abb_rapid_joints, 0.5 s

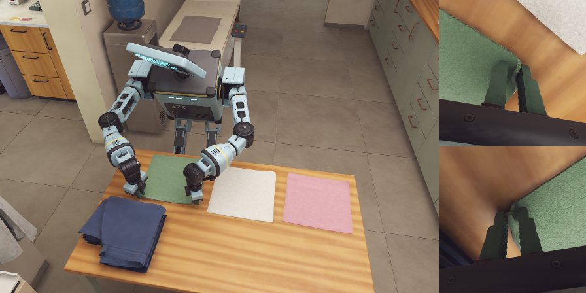R joints 114 15 -83 57 -94 92 -30, 635 -119 815, -8 3 -100, -95 31 9, 15. L joints 117 19 -89 61 -89 89 -27, 631 148 815, -8 -2 -100, 92 37 -8, 14. Torso joints 335. Base. Camera 1510 393 2033, -71 -11 -69, -15 99 0
T_ROB_R: MoveAbsJ [114.5,14.8,-83.4,56.8,-94.0,92.1,-30.1], vmax, fine, tool0;
T_ROB_R: g_MoveTo 14.6;
T_ROB_L: MoveAbsJ [117.3,19.5,-89.4,61.1,-89.4,89.5,-26.5], vmax, fine, tool0;
T_ROB_L: g_MoveTo 14.1;
Set_torso [334.5];
Set_base [0.0,0.0,0.0];

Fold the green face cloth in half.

T_ROB_R: MoveAbsJ [114.1,15.6,-83.5,59.1,-94.1,91.9,-28.7], vmax, fine, tool0;
T_ROB_R: g_MoveTo 7.2;
T_ROB_L: MoveAbsJ [117.7,20.3,-90.9,63.5,-88.4,88.3,-25.0], vmax, fine, tool0;
T_ROB_L: g_MoveTo 7.0;
Set_base [0.1,0.0,0.0];
